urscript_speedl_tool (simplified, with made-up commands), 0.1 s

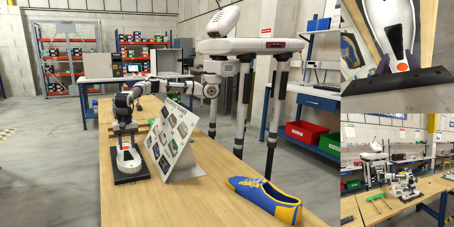R -212 430 928, 1 100 0, -95 1 -32, 44. Base. Camera 513, 0 28 96, 100 1 0

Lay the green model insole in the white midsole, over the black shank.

speedl(in_tool([-0.201, -0.049, -0.048, -0.01, 0.16, -0.01]), a=5)
rq_move(69)
set_base([0.000, 0.000, 0.00])
